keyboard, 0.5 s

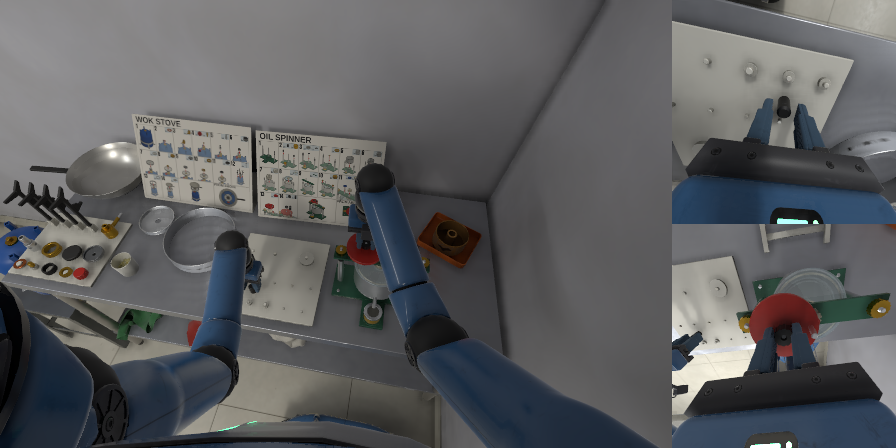R 77 709 453, 0 100 0, 99 0 -12, 24. L -253 904 426, 0 100 0, -98 0 18, 32. Base. Camera 951, 0 81 58, 100 0 0

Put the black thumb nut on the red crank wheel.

R> x24 L> f12
